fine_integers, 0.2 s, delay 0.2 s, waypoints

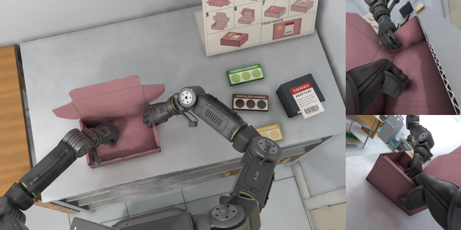R 471 -115 33, -1 22 -98, -3 98 22, 4, tips 14 35 103, 18 51 104, 4 51 104, -11 53 101, -22 54 92. L 455 34 14, 0 -1 -100, -45 89 -1, 0, tips 12 -40 97, 20 -38 104, 3 -38 103, -10 -42 102, -23 -43 92. Base. Camera 83 -89 1402, 28 -7 -96, -23 -97 0
47105,-11547,3293,537,-31203,-3454,371,1366,3475,10254,1835,5073,10443,371,5139,10391,-1066,5254,10110,-2230,5425,9169,45481,3435,1357,7327,-30528,128,0,1199,-4002,9739,1994,-3760,10398,337,-3827,10335,-1020,-4191,10212,-2273,-4334,9153,0,0,0

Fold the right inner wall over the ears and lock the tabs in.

47267,-11314,3397,344,-31370,-1365,22,1774,6571,8351,1712,3742,9836,421,4637,10120,-1074,5152,10085,-2231,5063,9080,45486,3549,738,7094,-30580,30,0,793,-3574,9873,2281,-4467,10639,255,-4116,10550,-1020,-4186,10214,-2264,-4330,9153,18,56,5
